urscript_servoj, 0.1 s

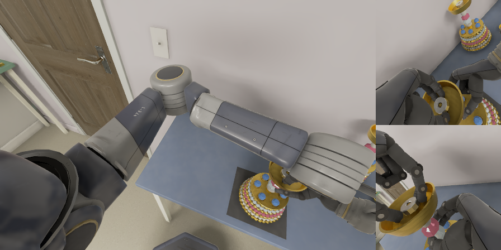R joints 94 68 -114 107 139 -43 -16, 369 -153 148, -24 88 -41, 97 26 0, 22, tips 15 28 124, 24 64 125, 6 67 125, -10 43 56, -22 42 51. L joints -12 90 -81 98 54 -100 88, 364 -148 228, 0 0 -100, -96 27 0, 28, tips 15 -25 124, 24 -67 125, 6 -68 125, -10 -40 66, -22 -39 60. Torso joints 590. Base. Camera 105 26 627, 60 23 -76, 36 -93 0
servoj([1.6417, 1.1955, -1.9892, 1.8620, 2.4313, -0.7432, -0.2839]) # right
rq_move(196) # right
set_thumb([0.015, 0.028, 0.124]) # right
set_index([0.024, 0.064, 0.125]) # right
set_middle([0.006, 0.067, 0.125]) # right
set_ring([-0.010, 0.043, 0.056]) # right
set_little([-0.022, 0.042, 0.051]) # right
servoj([-0.2039, 1.5786, -1.4135, 1.7191, 0.9425, -1.7486, 1.5431]) # left
rq_move(182) # left
set_thumb([0.015, -0.025, 0.124]) # left
set_index([0.024, -0.067, 0.125]) # left
set_middle([0.006, -0.068, 0.125]) # left
set_ring([-0.010, -0.040, 0.066]) # left
set_little([-0.022, -0.039, 0.060]) # left
set_torso([0.590])
set_base([0.000, 0.000, 0.0000])

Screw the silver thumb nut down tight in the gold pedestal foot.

servoj([1.6434, 1.1892, -1.9923, 1.8615, 2.4276, -0.7424, -0.2919]) # right
rq_move(236) # right
set_thumb([0.009, 0.042, 0.119]) # right
set_index([0.024, 0.060, 0.124]) # right
set_middle([0.005, 0.057, 0.121]) # right
set_ring([-0.011, 0.042, 0.056]) # right
servoj([-0.1720, 1.5714, -1.4054, 1.7402, 0.9470, -1.6991, 1.4675]) # left
rq_move(192) # left
set_thumb([0.015, -0.027, 0.124]) # left
set_index([0.023, -0.065, 0.125]) # left
set_middle([0.006, -0.069, 0.125]) # left
set_little([-0.021, -0.039, 0.059]) # left
set_base([0.000, 0.000, 0.0001])
